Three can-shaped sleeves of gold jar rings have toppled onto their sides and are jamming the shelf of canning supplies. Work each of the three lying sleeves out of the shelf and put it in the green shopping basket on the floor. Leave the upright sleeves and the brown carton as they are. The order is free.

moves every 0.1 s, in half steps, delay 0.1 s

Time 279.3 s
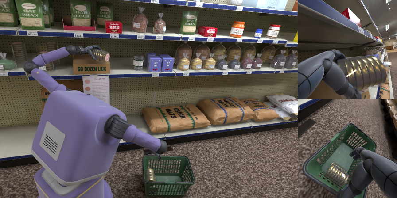C528 R531794552462592504593538504083t517473594i526608596m507608596e538707483 L409610624575563519470558424083t516511604i526412607m507412607e308624563

R461404545500490510500 L530520432497520507500e498506509
R456406542500490510500 L529530436497520507500t497472502m501519501
R456406540502490510500 L528536441499520506500
R455406539502490508500 L521536448499518506500
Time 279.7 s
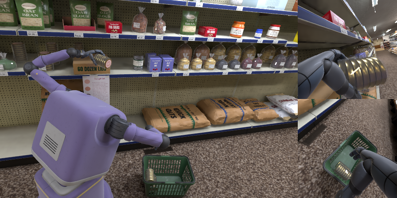C528 R522774562455589502589544511083t517473594i526608596m507608596e540700488 L416617610573567507456555429083t516511604i526412607m507411607e307627565

R455404539502490508500 L517534455499516506500
R453402537502490508500 L515530464501514504500
R454402535502490508500 L512524471501512504500
R456402532503488505500 L506514480500508502500
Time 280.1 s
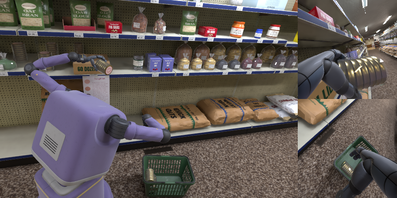C528 R514756569451587500586548517083t517473594i526608596m507608596e541695493 L419623603572570501448554434083t516511604i526411607m507411607e307629567

R455400530503488505500 L502504489
R455402528503488505500
R455400526503488505500 Lt497473502m500520501
R454400524503490505500e490454539
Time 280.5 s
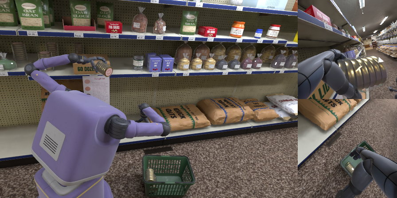C528 R504735576448585497582551526083t517473594i526608596m507608596e540687501 L420625601571570499446554435083t516511604i526411607m507411607e306630568

R456398522503490505500
R456398522505488505500
R453400521505488505500
R453400519503490505500
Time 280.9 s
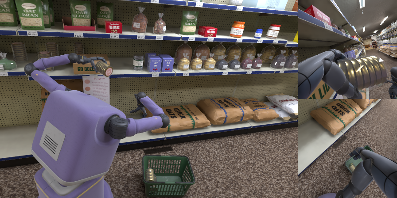C528 R493710581445583495577553535083t517473594i526608596m507608596e537674511 L420625601571570499446554435083t517511604i526412607m507411607e306629568

R454398516505490505500
R454398514505490505500
R454398512505490505500
R451400511507490505500
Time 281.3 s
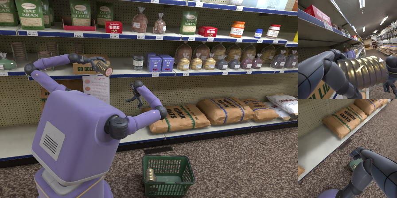C528 R484691585443582494573555541083t517473594i526608596m507608596e533666516 L420625601571570499446554435083t517511604i526412607m507411607e306629568

R451398509507492505500e472434523
R452400506507492505500e474412510 Lt497474502m500521501
R452400504507492505500e470410505
R449398503509492504500e464412502
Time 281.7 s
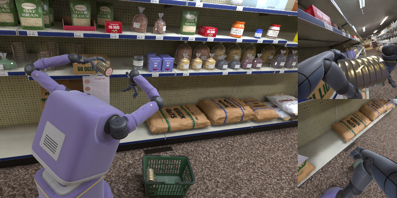C528 R472667587440580494568555550083t517473594i526608596m507608596e525646521 L419625601571570499446554435083t518511604i526412607m507412607e306630568

R449400501510492506500e461432507
R449400499510492506500e457444509
R449400499510492506500
R448398497509492504500
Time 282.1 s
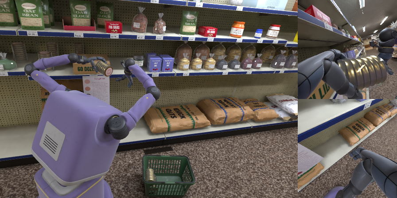C528 R462649588438578495563554556083t517473594i526608596m507608596e519635522 L420625601571570499446554435083t518511604i526412607m507412607e306630568

R448400495509492504500
R449406493511494506500
R453414492510496506500e451452492 Lt496473502i500532498
R461428492507496505500e455450483
